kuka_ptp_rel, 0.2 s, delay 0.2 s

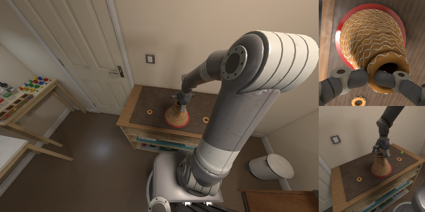R joints 17 15 17 125 -17 39 -6, 519 -10 215, 13 0 -99, 99 1 13, 7, tips 0 -17 158, 30 95 176, 0 13 161, -30 95 176. Torso joints 860. Base. Camera 15 157 872, 61 0 -79, 0 -100 0

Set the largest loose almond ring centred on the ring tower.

PTP_REL {A1 0.03, A2 -0.06, A3 0.01, A4 0.06, A5 0.03, A6 -0.02, A7 -0.02}
GRIP(7.5)
SET_thumb({thumb_x 0.0, thumb_y -5.7, thumb_z 2.2})
SET_index({index_x 0.0, index_y 1.6, index_z 0.1})
SET_middle({middle_x 0.0, middle_y 8.0, middle_z 3.1})
